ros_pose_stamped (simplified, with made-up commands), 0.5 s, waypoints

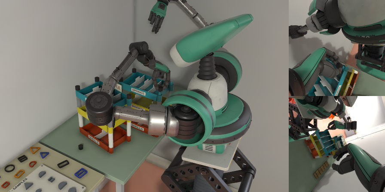R 450 -346 434, 28 17 -95, -37 93 6, 16, tips 15 31 124, 24 63 126, 6 62 126, -10 41 66, -22 39 60. L 271 -57 289, 0 0 -100, 65 76 0, 14, tips 16 -31 124, 24 -61 125, 6 -59 126, -10 -42 56, -22 -41 51. Base. Camera -197 1023 978, 38 -75 -53, -88 -47 3
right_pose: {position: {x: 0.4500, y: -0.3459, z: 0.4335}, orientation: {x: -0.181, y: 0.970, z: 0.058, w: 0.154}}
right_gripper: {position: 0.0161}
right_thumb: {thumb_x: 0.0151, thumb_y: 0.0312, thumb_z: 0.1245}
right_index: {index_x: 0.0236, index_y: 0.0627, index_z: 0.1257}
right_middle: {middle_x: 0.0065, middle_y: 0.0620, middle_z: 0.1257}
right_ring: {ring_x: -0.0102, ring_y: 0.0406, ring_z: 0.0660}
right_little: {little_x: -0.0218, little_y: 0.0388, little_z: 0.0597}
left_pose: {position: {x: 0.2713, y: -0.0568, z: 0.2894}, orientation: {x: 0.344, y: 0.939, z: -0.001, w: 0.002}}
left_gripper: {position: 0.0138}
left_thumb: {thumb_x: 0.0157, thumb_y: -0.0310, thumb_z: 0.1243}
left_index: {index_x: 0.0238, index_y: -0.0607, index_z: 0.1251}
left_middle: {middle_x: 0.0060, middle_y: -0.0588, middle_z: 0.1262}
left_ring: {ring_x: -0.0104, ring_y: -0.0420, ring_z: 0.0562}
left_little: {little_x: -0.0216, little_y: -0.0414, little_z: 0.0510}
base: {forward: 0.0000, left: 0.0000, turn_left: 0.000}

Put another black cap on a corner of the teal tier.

right_pose: {position: {x: 0.4488, y: -0.3460, z: 0.4341}, orientation: {x: -0.181, y: 0.970, z: 0.058, w: 0.154}}
right_gripper: {position: 0.0164}
right_thumb: {thumb_x: 0.0144, thumb_y: 0.0310, thumb_z: 0.1245}
right_index: {index_x: 0.0237, index_y: 0.0630, index_z: 0.1257}
right_middle: {middle_x: 0.0065, middle_y: 0.0621, middle_z: 0.1257}
right_ring: {ring_x: -0.0103, ring_y: 0.0408, ring_z: 0.0658}
right_little: {little_x: -0.0215, little_y: 0.0387, little_z: 0.0597}
left_pose: {position: {x: 0.2717, y: -0.0562, z: 0.2780}, orientation: {x: 0.348, y: 0.938, z: 0.003, w: 0.002}}
left_gripper: {position: 0.0007}
left_thumb: {thumb_x: 0.0164, thumb_y: -0.0453, thumb_z: 0.1198}
left_index: {index_x: 0.0226, index_y: -0.0543, index_z: 0.1231}
left_middle: {middle_x: 0.0056, middle_y: -0.0501, middle_z: 0.1226}
left_ring: {ring_x: -0.0101, ring_y: -0.0420, ring_z: 0.0563}
left_little: {little_x: -0.0210, little_y: -0.0408, little_z: 0.0517}
base: {forward: 0.0001, left: -0.0001, turn_left: 0.000}
